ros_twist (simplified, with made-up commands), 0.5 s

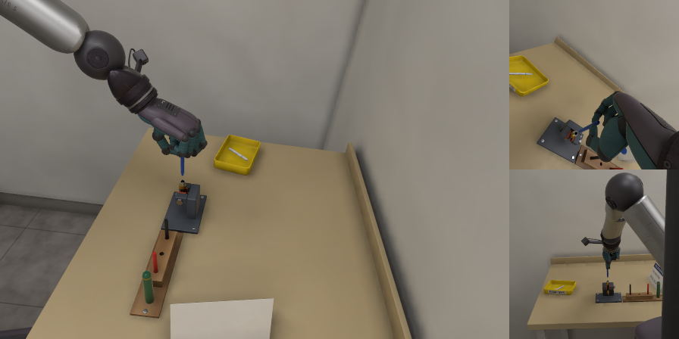R 589 125 160, 8 -2 -100, 96 -25 9, 0, tips 18 35 106, 19 53 108, 7 45 62, -10 43 56, -22 41 51. Camera 566 -447 582, 23 76 -61, 97 -20 12

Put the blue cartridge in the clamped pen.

twist: {linear: {x: 0.003, y: -0.001, z: -0.021}, angular: {x: 0.00, y: 0.00, z: 0.00}}
gripper: {position: 0.000}
thumb: {thumb_x: 0.000, thumb_y: 0.000, thumb_z: 0.000}
index: {index_x: 0.000, index_y: 0.000, index_z: 0.000}
middle: {middle_x: 0.000, middle_y: 0.000, middle_z: 0.000}
ring: {ring_x: 0.000, ring_y: 0.000, ring_z: 0.000}
little: {little_x: 0.000, little_y: 0.000, little_z: 0.000}
